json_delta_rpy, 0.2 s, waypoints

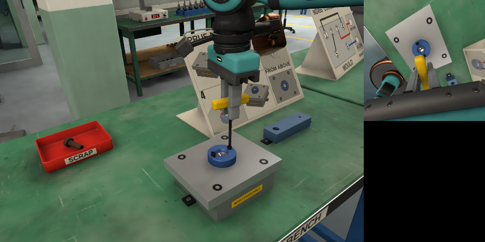R 682 51 177, -1 0 -100, 84 -55 -1, 15. Camera 457 479 422, 56 -68 -48, -79 -60 -7

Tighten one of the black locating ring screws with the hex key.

{"arm": {"position": {"x": -0.6, "y": 0.0, "z": -0.5}, "rotation": {"roll": -0.4, "pitch": -0.3, "yaw": 24.8}, "grip": 0.00}}
